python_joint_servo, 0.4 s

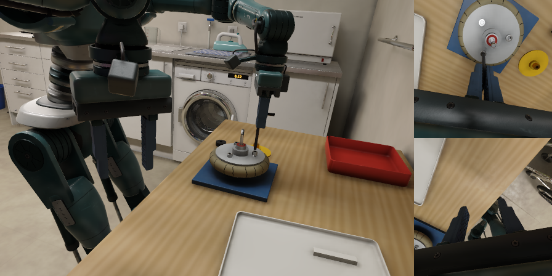R joints 72 96 -78 125 -92 84 -100, 307 -410 182, 0 0 -100, -77 -64 1, 49. L joints 89 -5 -99 63 -86 81 71, 490 -83 154, -1 -1 -100, -8 100 -1, 5. Torso joints 438. Base. Camera 463 -737 371, -14 91 -38, 98 17 6
right.servo_j([1.249, 1.678, -1.353, 2.188, -1.603, 1.473, -1.745])
right.gripper.move(0.049)
left.servo_j([1.555, -0.081, -1.732, 1.092, -1.501, 1.418, 1.245])
left.gripper.move(0.005)
torso.move(0.438)
base.move(0.000, 0.000, 0.000)

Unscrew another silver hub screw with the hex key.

left.servo_j([1.544, -0.085, -1.715, 1.091, -1.516, 1.426, 0.320])
left.gripper.move(0.000)
